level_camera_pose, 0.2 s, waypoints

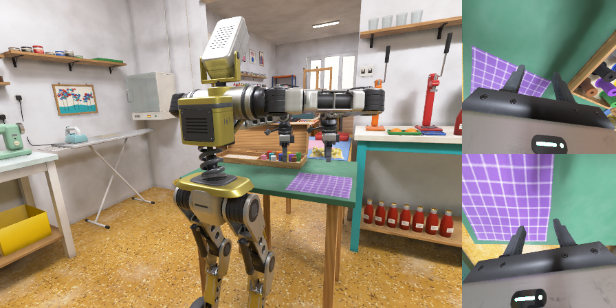R 443 301 1080, 0 100 0, 25 0 97, 56. L 252 304 1130, 0 100 0, 25 0 97, 56. Base. Camera 399, -1 23 97, 100 5 0
R611575520500600500525500597056 L563576533500600500525500597056 B500500500

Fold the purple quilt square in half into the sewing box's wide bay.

B500500393
